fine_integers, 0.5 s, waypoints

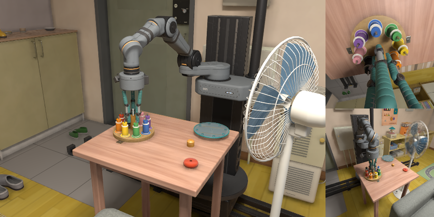R 610 -170 68, 0 0 -100, 84 54 0, 25. Base. Camera 1534 492 550, -81 -46 -36, -49 87 0
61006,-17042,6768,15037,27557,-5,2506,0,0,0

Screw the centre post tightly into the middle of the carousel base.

61006,-17042,6368,15185,27498,14,1911,0,72,1
